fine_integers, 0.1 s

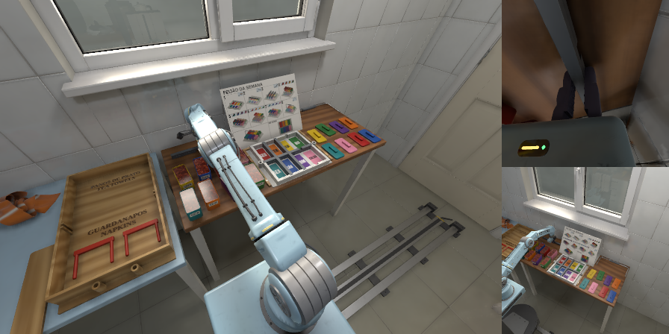R 807 16 21, 16 1 -99, 99 -1 16, 13. Base. Camera 11 148 660, 61 -32 -72, -46 -89 0
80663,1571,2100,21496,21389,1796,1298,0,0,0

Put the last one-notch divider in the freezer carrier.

80615,1482,3200,21486,21389,1810,11,0,-12,0
